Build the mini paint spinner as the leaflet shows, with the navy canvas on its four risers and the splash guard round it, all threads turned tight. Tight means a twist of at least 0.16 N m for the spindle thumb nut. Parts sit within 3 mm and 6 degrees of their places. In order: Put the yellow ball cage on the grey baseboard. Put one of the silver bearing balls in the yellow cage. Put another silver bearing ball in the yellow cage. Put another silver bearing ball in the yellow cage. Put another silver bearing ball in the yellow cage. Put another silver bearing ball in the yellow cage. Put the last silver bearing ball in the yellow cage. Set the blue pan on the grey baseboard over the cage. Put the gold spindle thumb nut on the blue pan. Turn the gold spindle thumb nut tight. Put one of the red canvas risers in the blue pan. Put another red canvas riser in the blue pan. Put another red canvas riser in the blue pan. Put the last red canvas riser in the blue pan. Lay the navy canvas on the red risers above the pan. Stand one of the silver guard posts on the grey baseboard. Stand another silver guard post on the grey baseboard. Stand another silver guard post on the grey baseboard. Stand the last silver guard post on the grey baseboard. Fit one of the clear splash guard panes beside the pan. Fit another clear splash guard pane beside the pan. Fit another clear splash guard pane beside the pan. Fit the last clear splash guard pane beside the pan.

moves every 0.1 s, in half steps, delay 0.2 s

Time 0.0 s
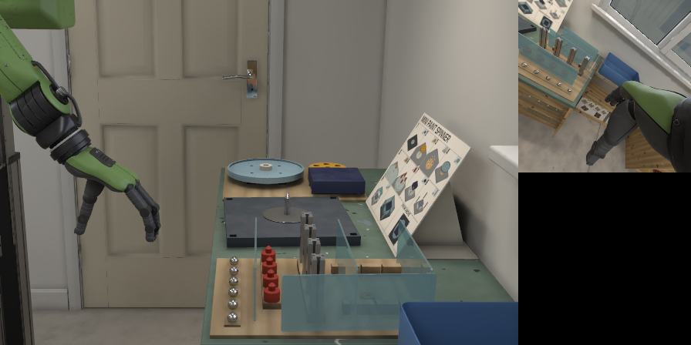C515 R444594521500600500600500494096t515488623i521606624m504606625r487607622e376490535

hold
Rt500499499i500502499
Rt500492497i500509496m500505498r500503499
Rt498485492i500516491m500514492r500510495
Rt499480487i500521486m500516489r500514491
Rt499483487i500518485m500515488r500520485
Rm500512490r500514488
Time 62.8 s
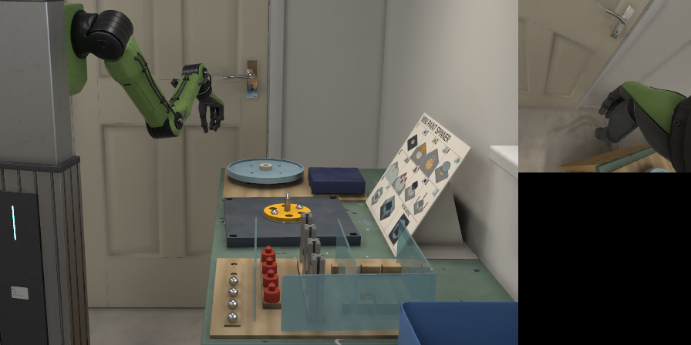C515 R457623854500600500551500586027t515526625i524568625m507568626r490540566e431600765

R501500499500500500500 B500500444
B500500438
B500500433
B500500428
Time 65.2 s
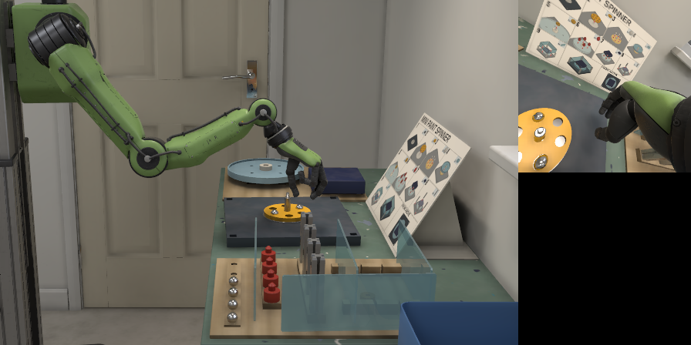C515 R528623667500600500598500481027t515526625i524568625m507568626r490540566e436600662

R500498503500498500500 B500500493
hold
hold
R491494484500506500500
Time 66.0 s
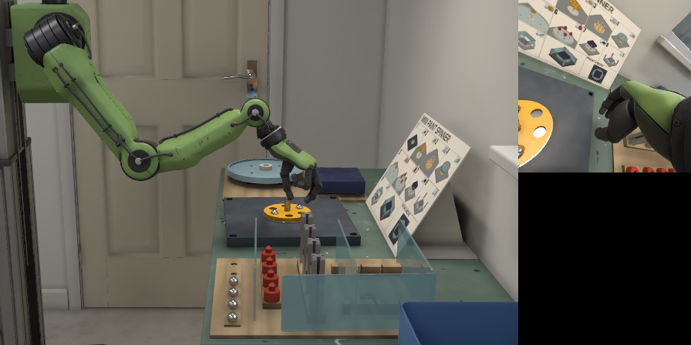C515 R524621657500600500596500473027t515526625i524568625m507568626r490540566e433601656

R459478424500536500500
R460480425500536503500
R462482430500536503500
R463482431500536500500
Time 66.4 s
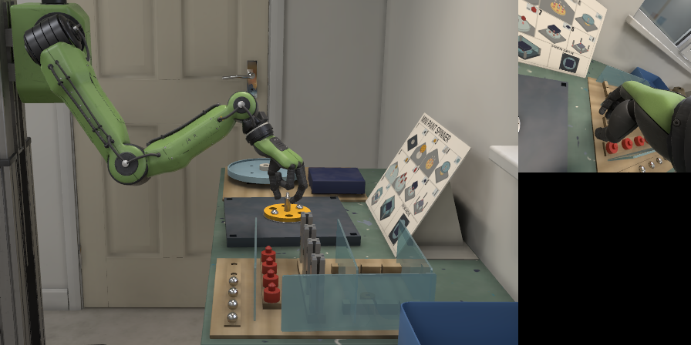C515 R515616639501600500585500448027t515526625i524568625m507568626r490540566e428601645

R464484433499534501500
R465486437499534501500
R468488440500536500500
R468492443500536500500
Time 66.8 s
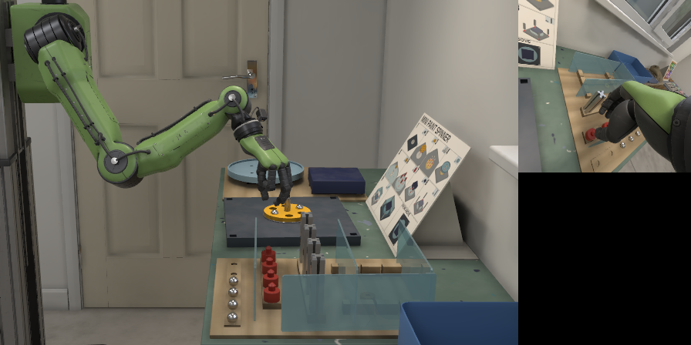C515 R507612625500600500568500427027t515526625i524568625m507568626r490540566e425598634

R469496444499534501500
R471500446499534501500
R472502447500536500500
R472502450500536500500
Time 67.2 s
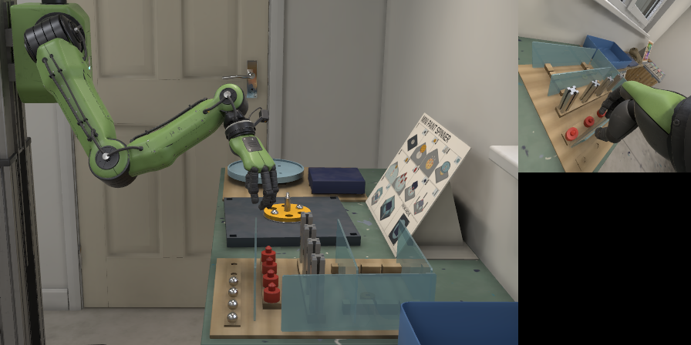C515 R500611613500600500547500412027t515526625i524568625m507568626r490540566e422595626

R473502452500536500500
R474506453500536500500
R476512455500534500500
R477522459499530501500
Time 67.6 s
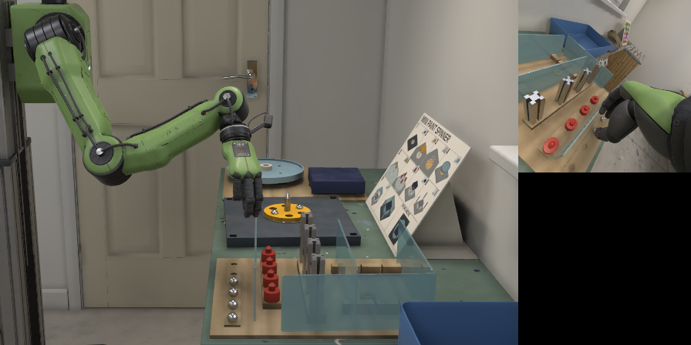C515 R495612602500600500521500402027t515526625i524568625m507568626r490540566e421592621

R479532465499526501500
R483548472500518500500
R487564479500508500500
R492576488500494500500
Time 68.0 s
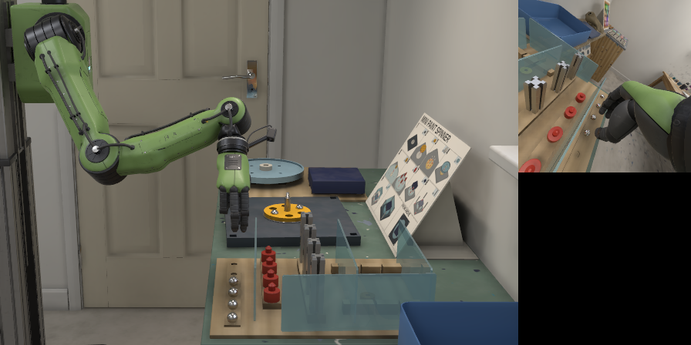C515 R490618594500600500500500400027t515526625i524568625m507568626r490540566e419591619

R496580496500484500500
R497568500500482500500
R499546501500486500500
R500522500
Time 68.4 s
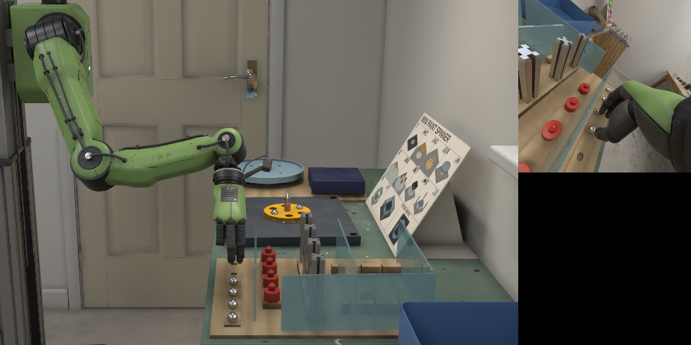C515 R489632592500600500503500400027t515526625i524568625m507568626r490540566e414595619

hold
hold
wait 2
R499516501499496499500
R497532500499492499500
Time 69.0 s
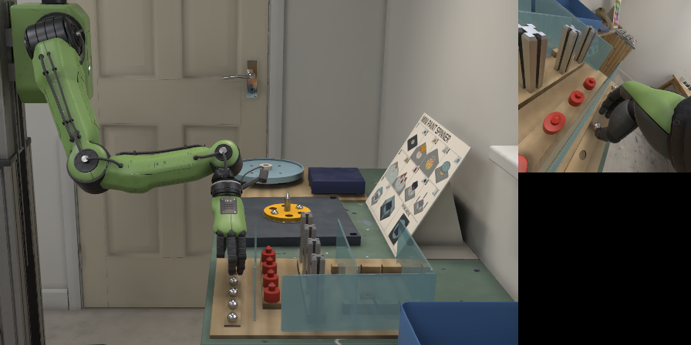C515 R489638592500600500509500400027t515526625i524568625m507568626r490540566e412596620

R497536500500490500500
R499530501500490500500
R499516501
R500504500
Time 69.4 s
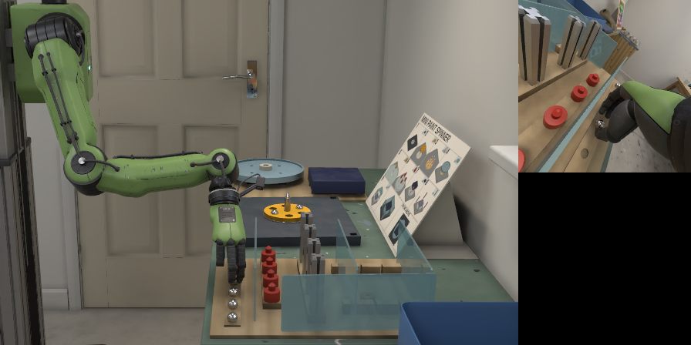C515 R488643592500600500513500401027t515526625i524568625m507568626r490540566e410598620

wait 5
R501500501
R501500501500498500500
hold
hold
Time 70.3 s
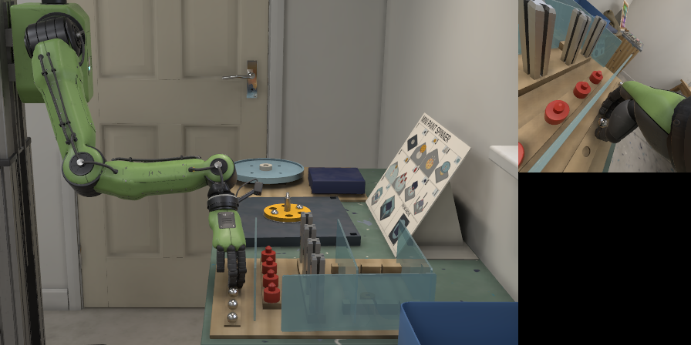C515 R488646592500600500517500401027t515526625i524568625m507568626r490540566e409598621

Rt500505500i500496500m500495500
Ri500495500m500494500
Rt500505500i500495500m500494500
Rt500505500i500495500m500494500
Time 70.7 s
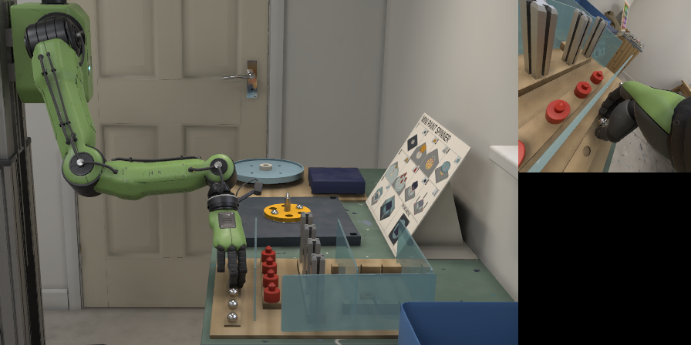C515 R488646592500600500518500402023t515528625i524566625m507566626r490540566e409598621

Rt500505500i500495500m500494500
Rt500500499i500495500m500499499
Rt500500499i500495500
Rt500505499i500499500m500496499
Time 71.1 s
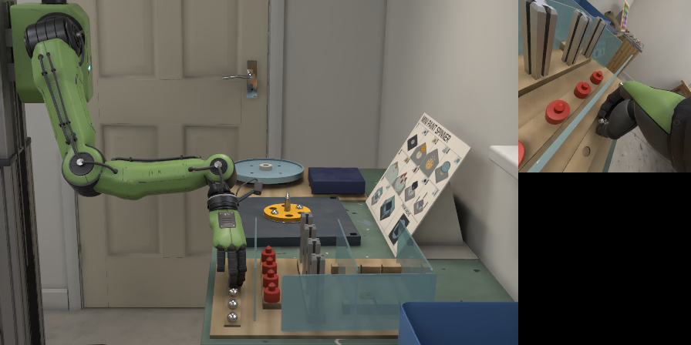C515 R488646592500600500518500402015t515531625i524560625m507561627r490540566e409598621

Rt500510498i499498499m499494498r500500499
Ri499499499r500500497
Rt500508498i499498499
Rr500500497
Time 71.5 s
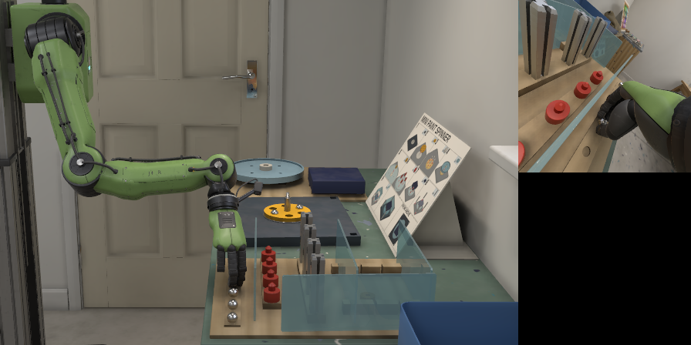C515 R488646592500600500518500402013t515532625i524559626m506561626r490540565e409598621

Rm500495499r500500497
hold
hold
R500482500500508500500t500508498i500497499r500501499
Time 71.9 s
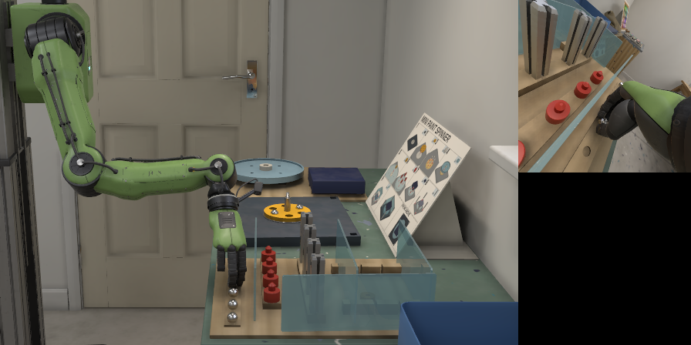C515 R488646592500600500518500402013t515532625i524559626m506561626r490541561e409598621

R500460500500516500500r500501499
R503432500500524500500m500494498r500501499
R501412501500528500500i499497499m500494497r500501499
R501404501500524500500t500509498
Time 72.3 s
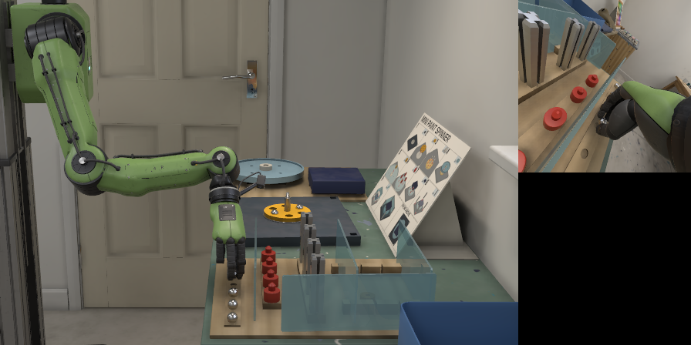C515 R488642592500600500512500401013t515532625i524559625m506561627r490541560e410597620

R500410503500518500500r500500499
R502430509501506501500r500500499
R505452517500492503500
R508466525500480503500
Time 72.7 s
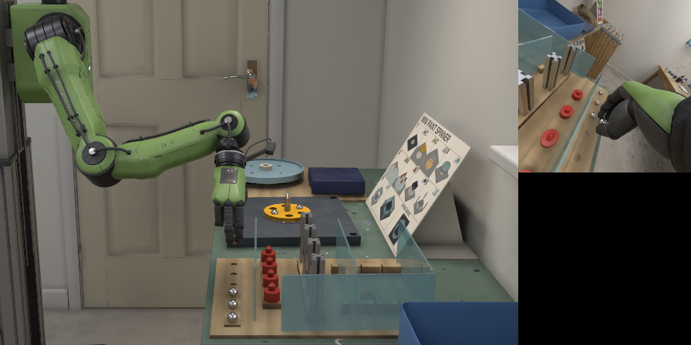C515 R489621592501600500494500400013t515532625i524559625m506561626r490542559e417592618

R512470532500472503500
R516476539500468503500
R517480544500466503500
R517486544500464503500
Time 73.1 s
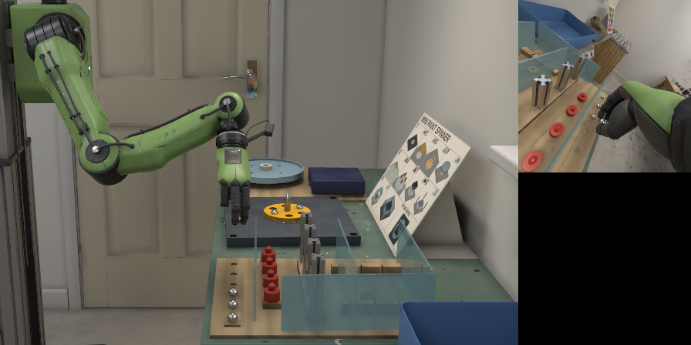C515 R491614597499600500507500400013t515532625i524559625m506561626r490542558e419591619

R517490544500464503500
R519494545500464503500
R520496547500464503500
R520496547499464501500
